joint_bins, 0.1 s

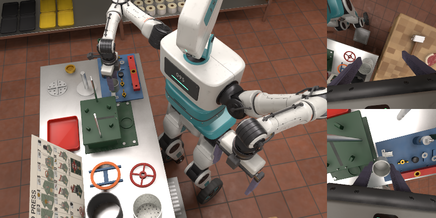R joints 115 95 -116 141 88 -92 97, 264 -351 138, 0 -1 -100, -77 -64 1, 52. L joints 14 134 6 99 137 -102 11, 304 421 439, 0 0 -100, 0 100 0, 128. Torso joints 387. Base. Camera 756 598 1409, -38 -43 -82, -77 64 1

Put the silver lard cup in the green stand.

131 106 124 128 132 136 141 90 128 128 128 128 128 128 128 255 128 128 128 128
